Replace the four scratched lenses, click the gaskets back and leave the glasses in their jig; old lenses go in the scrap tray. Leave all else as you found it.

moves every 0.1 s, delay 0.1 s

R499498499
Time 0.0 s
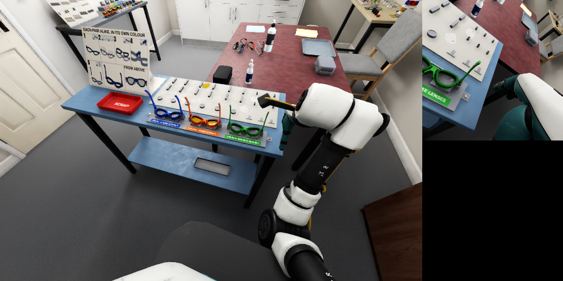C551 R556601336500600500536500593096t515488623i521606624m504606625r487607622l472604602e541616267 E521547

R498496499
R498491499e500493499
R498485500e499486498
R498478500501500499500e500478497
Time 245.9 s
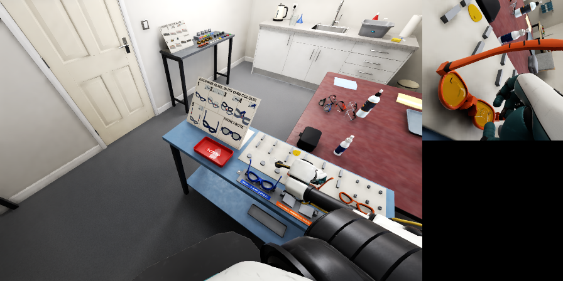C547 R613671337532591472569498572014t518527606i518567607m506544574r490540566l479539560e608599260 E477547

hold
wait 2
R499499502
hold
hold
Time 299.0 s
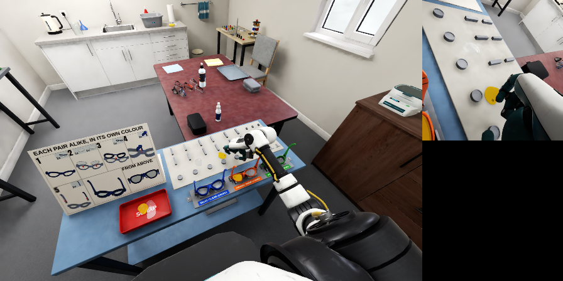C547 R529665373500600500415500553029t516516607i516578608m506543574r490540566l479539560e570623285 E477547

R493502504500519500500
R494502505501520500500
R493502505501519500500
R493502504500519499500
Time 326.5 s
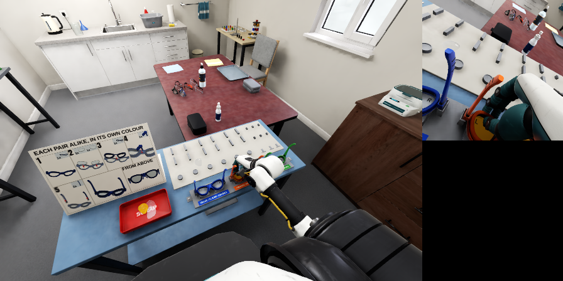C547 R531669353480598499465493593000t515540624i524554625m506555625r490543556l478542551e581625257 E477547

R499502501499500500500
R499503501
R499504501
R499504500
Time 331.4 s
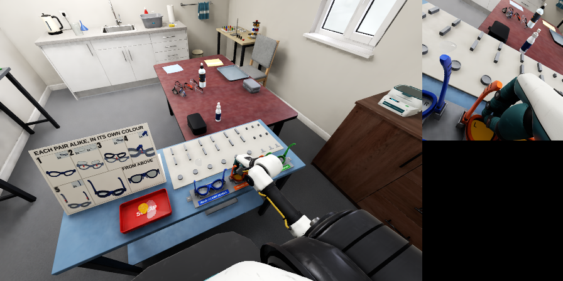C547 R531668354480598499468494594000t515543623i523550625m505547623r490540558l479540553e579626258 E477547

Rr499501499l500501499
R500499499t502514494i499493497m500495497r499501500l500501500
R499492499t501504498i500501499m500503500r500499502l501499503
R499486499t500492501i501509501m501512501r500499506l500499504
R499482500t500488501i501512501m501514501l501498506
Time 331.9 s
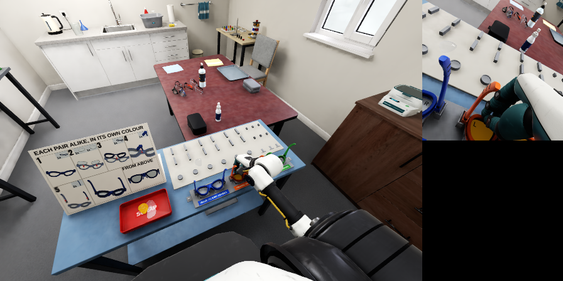C547 R531667354481598499468495595000t515543623i524551625m505549624r490541557l478541552e580626258 E477547

R498485502r500500504
R496488508i500505500l500499504
R492492517r500500502l500500502
R488494528r500500502
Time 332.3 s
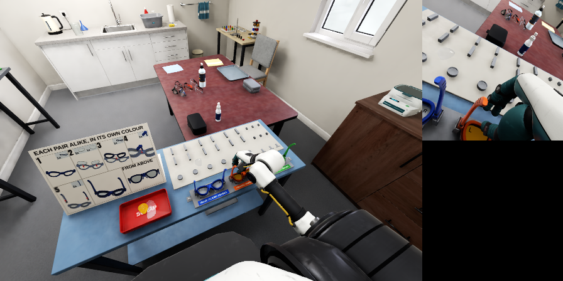C547 R531662355481598499468495595015t515532624i524562626m506562625r490540563l479539558e582625260 E477547

R484494536r500500502
R482494539
R484494535500500500500r500500501
R488495527
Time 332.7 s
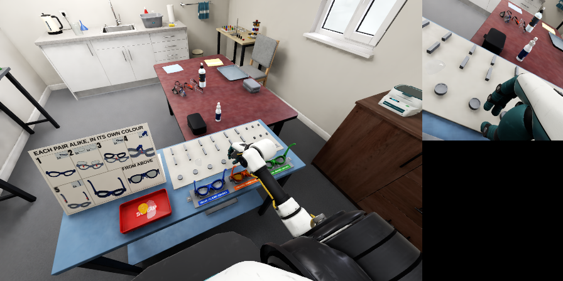C547 R525660368480598498468495595016t515532624i524562626m506563625r490540565l479539559e569629271 E477547

R493497515
R496498506
hold
R500498499
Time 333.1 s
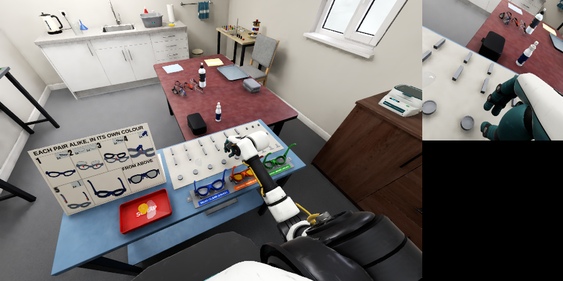C547 R522659375480598498468495595016t515531624i524562626m506563625r490540566l479539559e562629278 E477547

hold
hold
B499496500
B499488500
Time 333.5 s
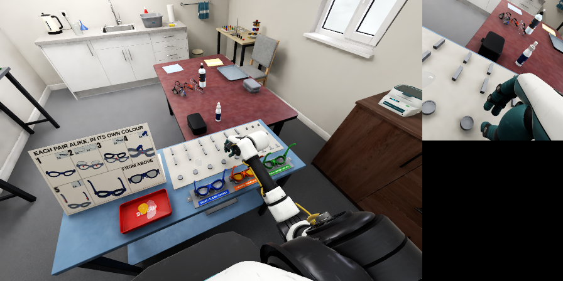C547 R522659375480598499468495595016t515531624i524562626m506563625r490540566l479539559e562629278 E477547

B498480500
B496473501
B495466501
B495461501
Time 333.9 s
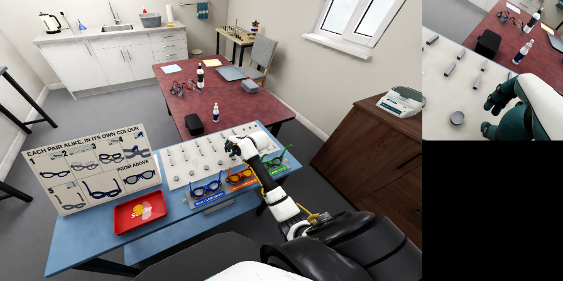C547 R523659376481598499468495595016t515531624i524562626m506563625r490540566l479539559e565629278 E477547

B495456500
B494455501
B494455501
B494457501
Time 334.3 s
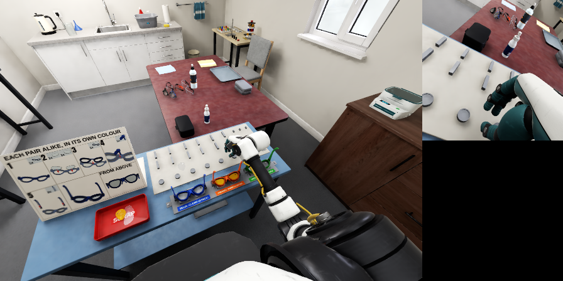C547 R523659376480598499468495595016t515531624i524562626m506563625r490540566l479539559e563629278 E477547

B495460500
B496464500
B496470501
B497477501
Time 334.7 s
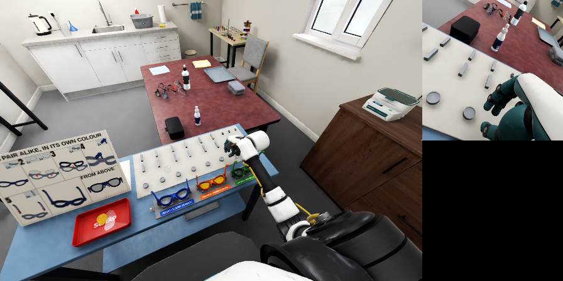C547 R522659375480598499468495595016t515531624i524562626m506563625r490540566l479539559e561629278 E477547

B498486500
B499494500
hold
hold
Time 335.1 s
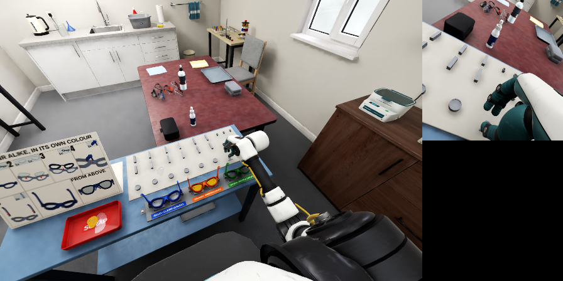C547 R521659375480598499468495595016t515531624i524562626m506563625r490540566l479539559e560629277 E477547

hold
hold
hold
hold
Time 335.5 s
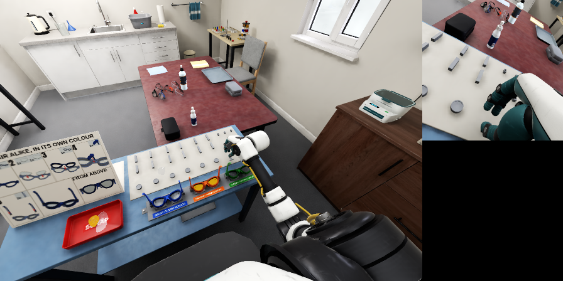C547 R522659375480598499468495595016t515531624i524562626m506563625r490540566l479539559e563629278 E477547

hold
hold
R500502489499499500500
R503507478498497499500
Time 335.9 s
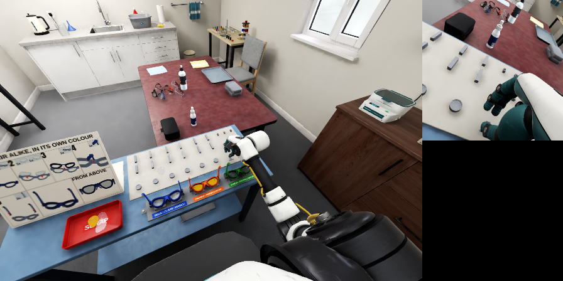C547 R522659375480598499468495595016t515531624i524562626m506563625r490540566l479539559e562629278 E477547

R506513466498496499500
R506514461498495499500
R505513465497496499500
R503508475498497499500
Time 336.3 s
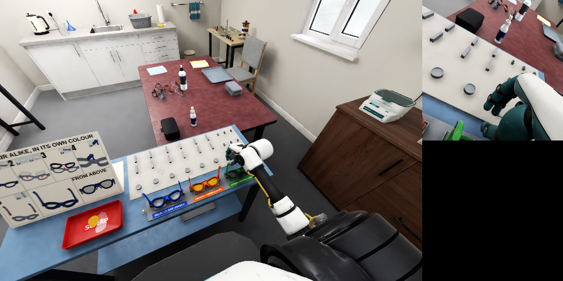C547 R524663366481598496464497593016t515531624i524562626m506563625r490540566l479539559e569629269 E477547

R501504487
hold
hold
hold
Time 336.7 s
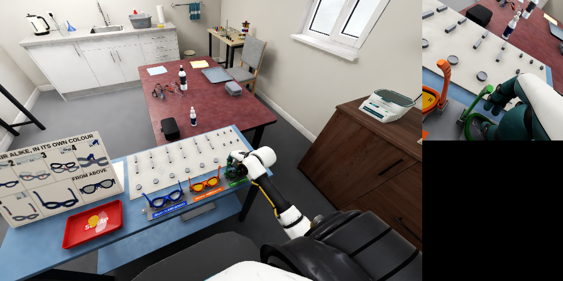C547 R525666357483598493461499592016t515531624i524562626m506563625r490540566l479539559e572629264 E477547

hold
R498503500
R497507501499500500500
R497506501
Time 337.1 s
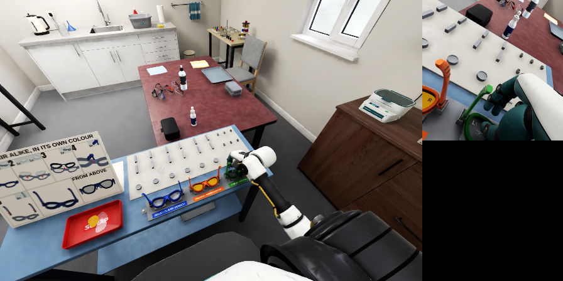C547 R525667357483598493461500592016t515531624i524562626m506563625r490540566l479539559e572629264 E477547

hold
hold
hold
R499500500
R499502500
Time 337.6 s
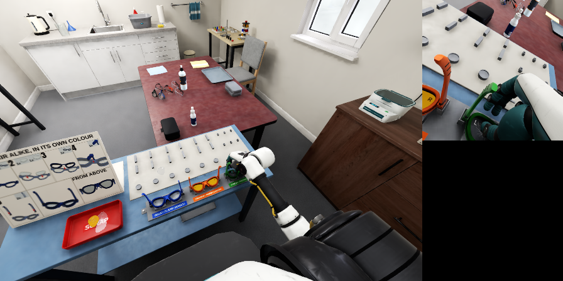C547 R525669358482598492461501592016t515531624i524562626m506563625r490540566l479539559e570630264 E477547

R499504500
R499504499
R499504499
R499499500
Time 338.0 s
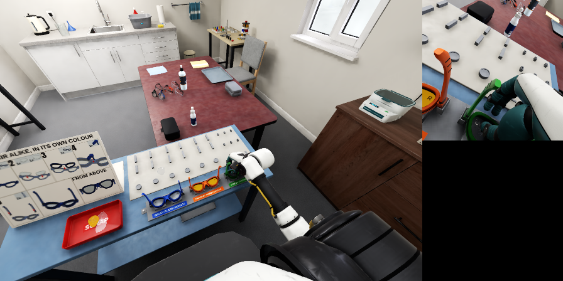C547 R525670358482598492461500592016t515532624i524562626m506563625r490540566l479539559e570630264 E477547

hold
R499499500
hold
hold
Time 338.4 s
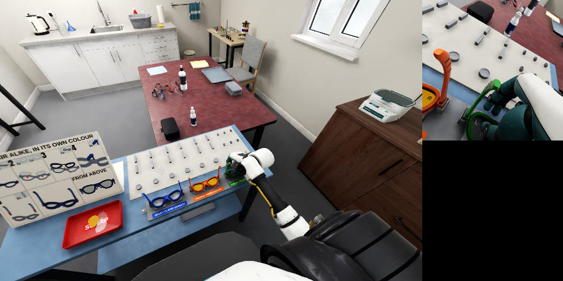C547 R525670358482598492461501592016t515532624i524562626m506563625r490540566l479539559e570630264 E477547

hold
Rt500502501i500496500m500496500
Rt500504500i500494500m500495500
Rt500504500m500495500
Rt500506500i500494500m500495500
R499499500i500494500m500495500
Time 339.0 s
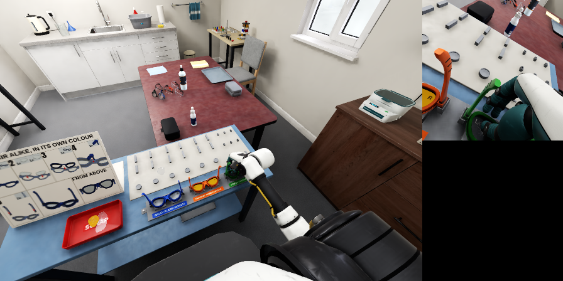C547 R525670358482598492461501592009t515534625i524557626m506558625r490540566l479539559e570630264 E477547

Rt500506500i500494500m500495500
R499501500t500507499i499499499m500495499
R498503499t501509497i498495498m500497498r500500499
R498504499t501518493i497491496m499494496r500500497l500500498
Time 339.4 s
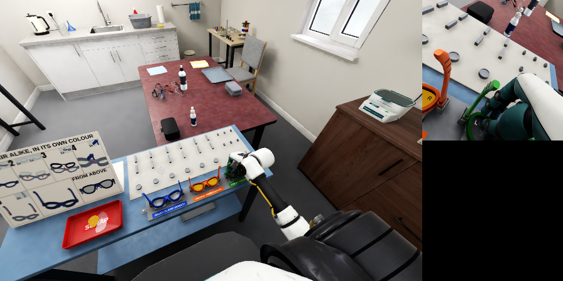C547 R525670358482598492461500592002t515536626i524554627m506554626r490540566l479539559e570630264 E477547

Rt503525489i497487495m499490494l501500497
Rr500500497
R498504500i497486494r500500497l501501497
Rr500500497
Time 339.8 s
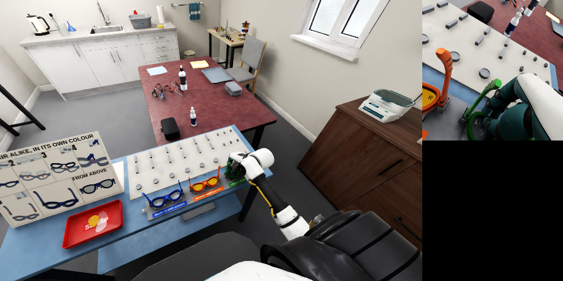C547 R525670358482598492461500592000t515539624i524553626m506553625r490540563l479539557e569630265 E477547

R498505500m499490495r500500497l500500498
Ri496487495r500500497l500500498
R499505499501500501500
R499504499503500501500r500501498l500501498
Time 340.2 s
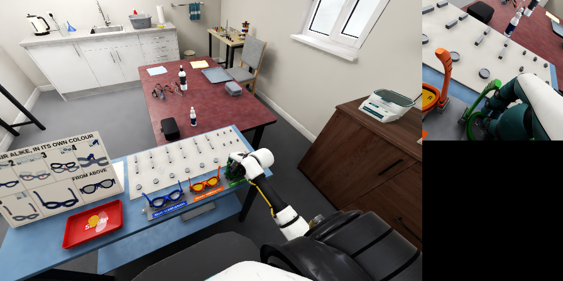C547 R525670358482598492461500592000t515538624i525553626m506553625r490540559l479540554e569630265 E477547

R499504499504500502500
R499505499505500502500
R499505498505500502500r499501499l500501499
R498505499505500501500
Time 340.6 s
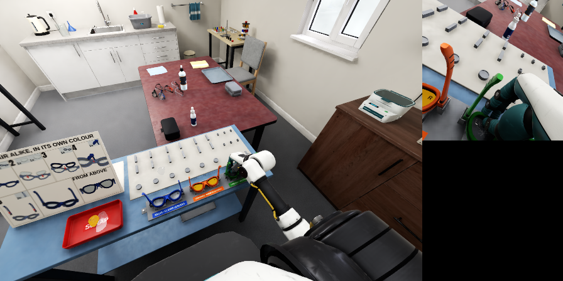C547 R525670358480598496461496592000t515538624i524553626m506553625r490541558l479541552e571630263 E477547

R498505499503500501500
Rr500501499
hold
hold
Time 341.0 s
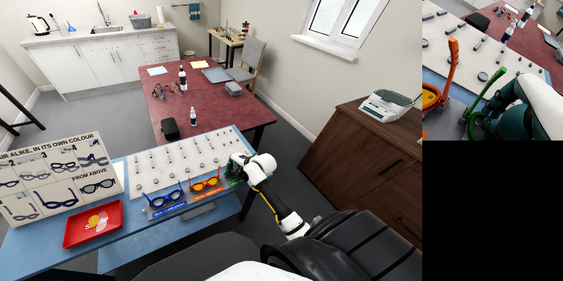C547 R525670358478598501460490591000t515539624i524553626m506553625r490542556l478542551e572629261 E477547

R498494501
R497489502
R494486510
R491489519
R486492531
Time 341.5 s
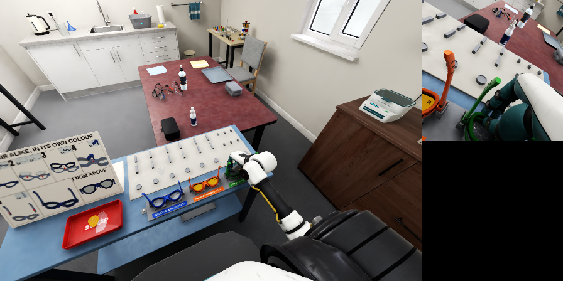C547 R524667359478598501461490591000t515539624i524553626m506553625r490542556l478542551e572629261 E477547

R483496540
R483502548
R485507551
R486510551
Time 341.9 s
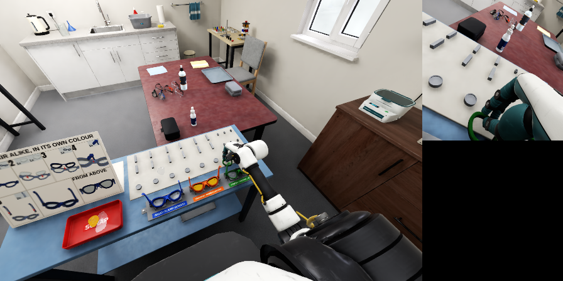C547 R518666374478598501460490591000t515539624i524553626m506553625r490542556l478542551e560631275 E477547

R487510548501501499500
R490508538
R493504526
R496501512
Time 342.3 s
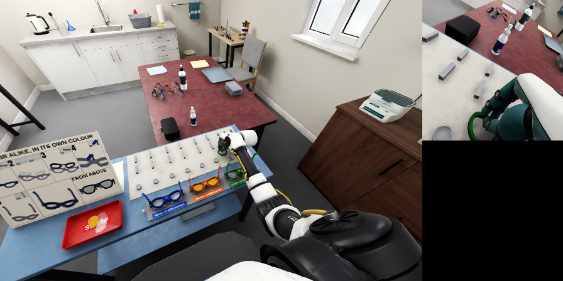C547 R514671393479598501461491592000t515539624i524553626m506553625r490542556l478542551e547626291 E477547

R499499503
hold
Rt502522491i496486494r500501499
hold
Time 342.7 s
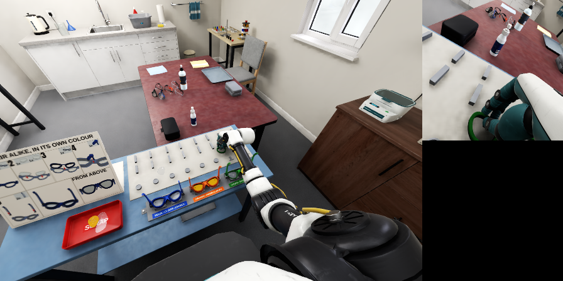C547 R513671396479598501461490592000t515539624i524553626m506553625r490542556l478542551e545625295 E477547

hold
hold
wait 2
R500500498499501501500
R500501498497502501500
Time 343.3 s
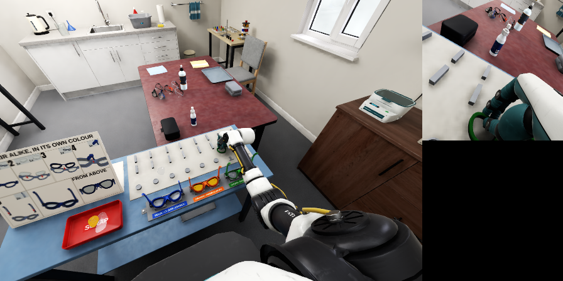C547 R513671396479598502461490592000t514539624i522553626m506553625r490543556l478542551e545625294 E477547

R501501499497502501500
R500500500497502500500
R500500499
hold
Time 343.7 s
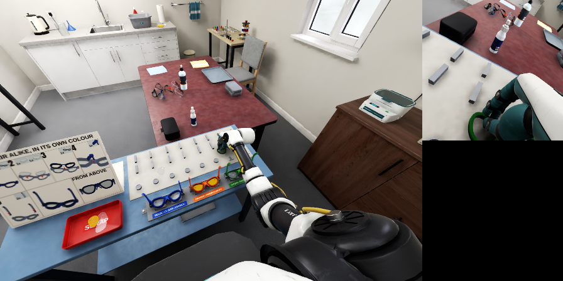C547 R513673396478597498464493593000t514539624i522553626m506553625r490543556l478542551e545624295 E477547

hold
hold
hold
R500500499
R499501499
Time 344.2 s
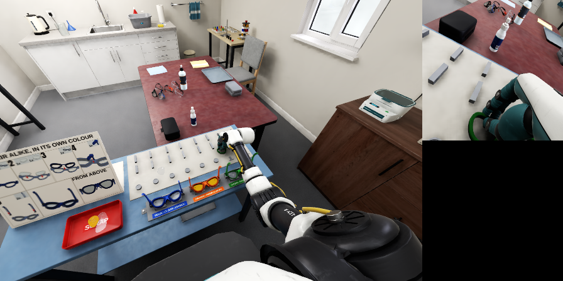C547 R513673396478598498464494593000t514539624i522553626m506553625r490543556l478542551e544624296 E477547

R499502499
R499502499
hold
hold
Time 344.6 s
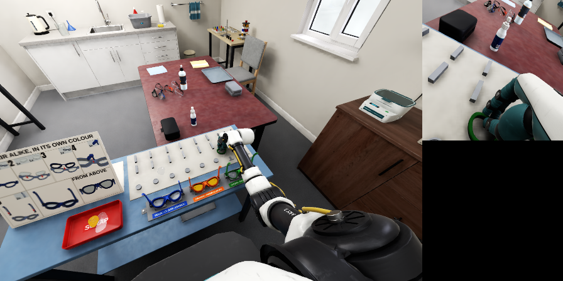C547 R513674396478598498464494593000t514539624i522553626m506553625r490543556l478542551e544624296 E477547

hold
Rt501511496i499493497m500495497
Rt500499500i500499500m500499500
R500499498t500498500i500502500m500502500
Rt500496500i500504500m500504500
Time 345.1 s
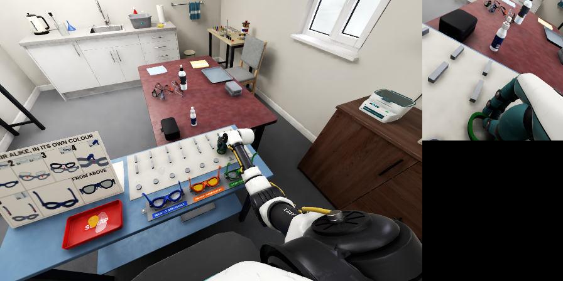C547 R513674396478598498464494593001t514538624i522554626m506553625r490543556l478542551e544624296 E477547

Rt500493500i500511499m500509500r500499502l500499502
Rt501492499i500509499m500510500r500498506l500498504
Rt501493500i501505500m500509501r500499504l500499503
Rt501494500m500503501r500497504l501499505
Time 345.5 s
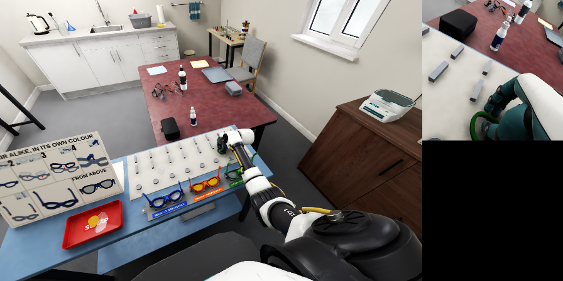C547 R513674396478598498464494593015t515532624i522563625m506561625r490542558l478540553e544624296 E477547

Rt500498501i501500500r500499506l501499505
Rt500507499i500497499m500497499r500500505
Rt500512498i500496498m500496498r500502499l500501498
Rr500500497l501500497
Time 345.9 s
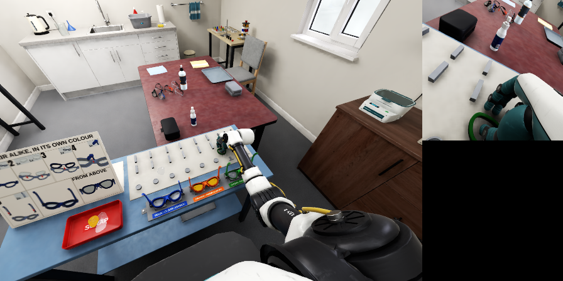C547 R513674396478598498464494593020t515528624i523563625m506564625r490540565l479539559e544624296 E477547

Rt501507498i500497499m500497499r500500497l501500497
Rt500494502i501503502m501502502r500499503l500500502
Ri501503501r500500502l500500502
Rr500500502
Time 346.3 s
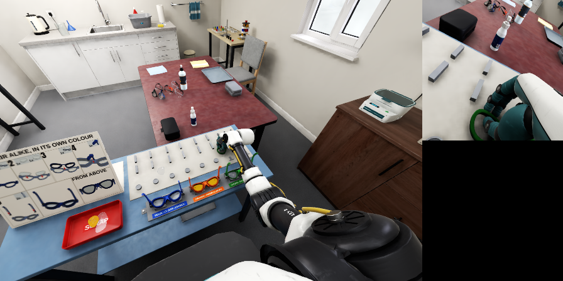C547 R513674396478598498464494593007t516538622i523560625m506560624r490540562l479539556e544624296 E477547

Ri500501500r500500502l500500502
Rm500502500
R499498499
Rt500499500
Rt500498500
R500497498t500499500m500499500
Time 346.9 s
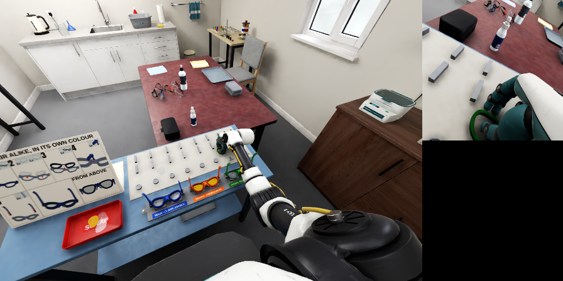C547 R513674396478598498464494593017t515531624i524563625m507564625r490540566l479539560e544624296 E477547

R500491498
R500483498t500494500i500506500m500505500
R501474499t500482500i500518500m500518500
R502469499
